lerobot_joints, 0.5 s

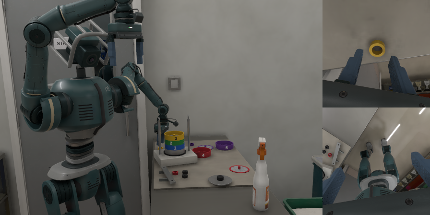R joints 156 8 -129 63 -24 106 -140, 408 -84 572, 0 0 -100, 0 -100 0, 110. L joints 61 137 -118 112 93 -46 -15, -23 566 54, -13 -4 -99, 27 -96 0, 43. Torso joints 489. Base. Camera 1156 -792 601, -64 75 -18, 76 64 -3
{"right_j1.pos": 156.3, "right_j2.pos": 8.3, "right_j3.pos": -129.1, "right_j4.pos": 62.6, "right_j5.pos": -24.4, "right_j6.pos": 106.4, "right_j7.pos": -140.1, "right_grip.pos": 100, "left_j1.pos": 61.1, "left_j2.pos": 136.5, "left_j3.pos": -118.1, "left_j4.pos": 111.9, "left_j5.pos": 92.6, "left_j6.pos": -46.1, "left_j7.pos": -15.2, "left_grip.pos": 39, "t1.pos": 488.6, "forward.pos": 0.0, "left.pos": 0.0, "turn_left.pos": 0.0}

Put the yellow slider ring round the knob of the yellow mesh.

{"right_j1.pos": 156.3, "right_j2.pos": 8.4, "right_j3.pos": -129.1, "right_j4.pos": 62.6, "right_j5.pos": -24.4, "right_j6.pos": 106.4, "right_j7.pos": -140.1, "right_grip.pos": 100, "left_j1.pos": 63.2, "left_j2.pos": 132.6, "left_j3.pos": -123.1, "left_j4.pos": 109.3, "left_j5.pos": 90.5, "left_j6.pos": -42.4, "left_j7.pos": -13.1, "left_grip.pos": 39, "t1.pos": 488.6, "forward.pos": -0.2, "left.pos": 0.2, "turn_left.pos": 0.0}
